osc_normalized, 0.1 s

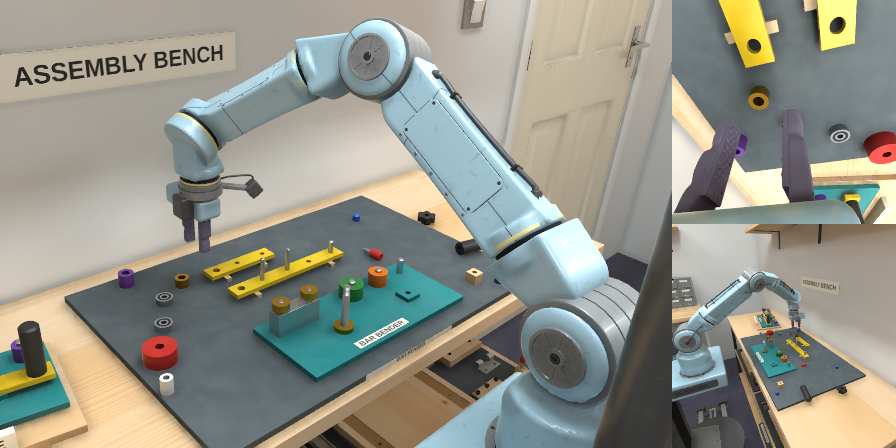R 665 109 103, 0 0 -100, -100 1 0, 36. Base. Camera -161 614 622, 64 -63 -44, -68 -73 5

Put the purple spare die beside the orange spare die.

[0.088, 0.102, -0.004, 0.000, 0.000, 0.000, 0.00, 0.000, 0.000, 0.000]
